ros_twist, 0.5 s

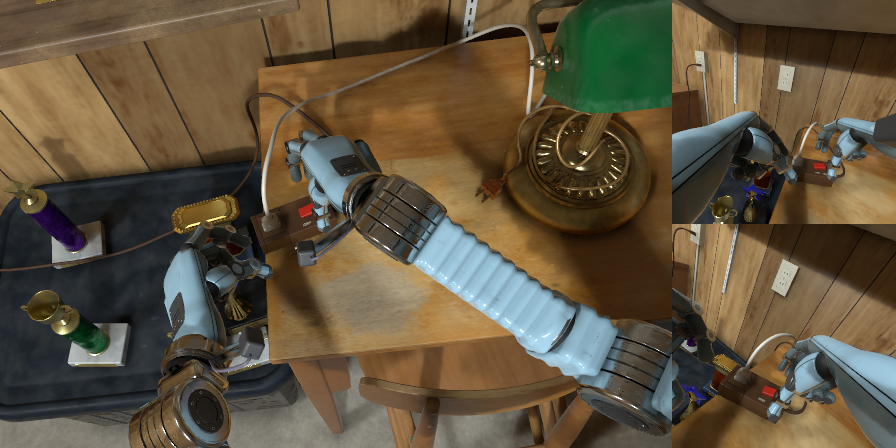R 699 -172 61, 10 19 -98, 87 -49 -1, 65, tips 16 48 128, 26 130 127, 6 130 127, -9 63 71, -20 61 63. L 688 -48 99, -19 -72 -67, -97 26 0, 11, tips 17 -64 127, 16 -113 127, 7 -69 81, -9 -63 72, -20 -61 62. Camera 366 89 794, 34 -30 -89, -76 -64 -8

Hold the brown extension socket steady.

right_twist: {linear: {x: 0.018, y: 0.036, z: -0.059}, angular: {x: 0.00, y: 0.00, z: -0.02}}
right_gripper: {position: 0.062}
right_thumb: {thumb_x: 0.000, thumb_y: 0.005, thumb_z: 0.000}
right_index: {index_x: 0.000, index_y: -0.003, index_z: 0.000}
right_middle: {middle_x: 0.000, middle_y: -0.005, middle_z: 0.000}
right_ring: {ring_x: 0.000, ring_y: 0.000, ring_z: 0.000}
right_little: {little_x: 0.000, little_y: 0.000, little_z: 0.000}
left_twist: {linear: {x: 0.000, y: 0.000, z: 0.000}, angular: {x: 0.00, y: 0.00, z: 0.00}}
left_gripper: {position: 0.010}
left_thumb: {thumb_x: 0.000, thumb_y: 0.000, thumb_z: 0.000}
left_index: {index_x: 0.000, index_y: 0.000, index_z: 0.000}
left_middle: {middle_x: 0.000, middle_y: 0.000, middle_z: 0.000}
left_ring: {ring_x: 0.000, ring_y: 0.000, ring_z: 0.000}
left_little: {little_x: 0.000, little_y: 0.000, little_z: 0.000}
